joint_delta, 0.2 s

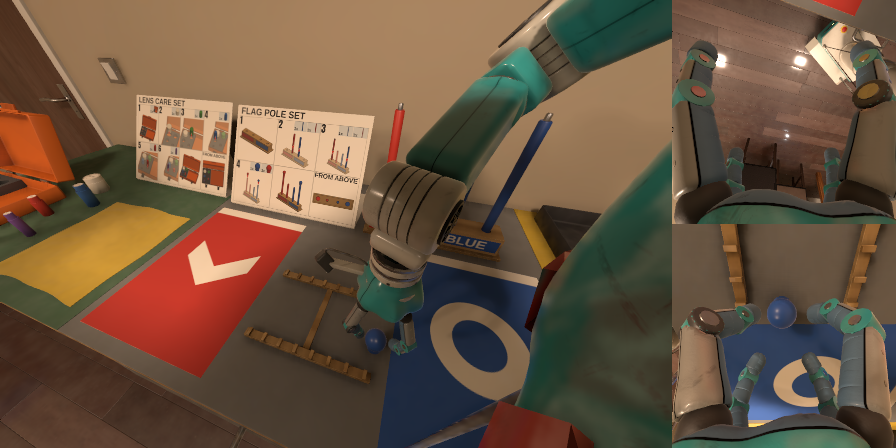R joints 46 54 -95 131 40 -73 -158, 223 -222 904, 2 0 -100, -27 -96 0, 55, tips 0 -35 123, 35 0 123, 0 34 124, -34 0 123. L joints 88 55 -62 89 -81 103 -35, 490 224 1272, 0 0 -100, 0 -100 0, 126, tips 0 73 123, 73 0 123, 0 -73 123, -73 0 123. Torso joints 628. Base. Head -42 39. Camera 140 -57 1234, 58 -52 -63, -67 -74 0

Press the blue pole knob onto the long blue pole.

R495499498492495510497499t500501500i499500500m500498499r501500500 B500500500
